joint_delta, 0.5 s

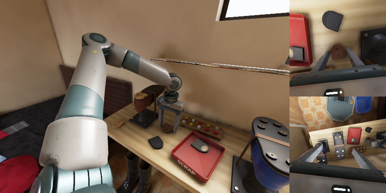R joints 153 -3 -128 60 -20 100 -134, 522 34 1170, 0 0 -100, 0 100 0, 128. L joints -34 126 23 116 112 -64 56, 505 410 776, 0 0 -100, -30 95 0, 74. Torso joints 454. Base. Head 54 26. Camera 108 77 1210, 53 73 -44, 81 -59 0

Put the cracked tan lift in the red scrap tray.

L609485526460563372353500 B500500500
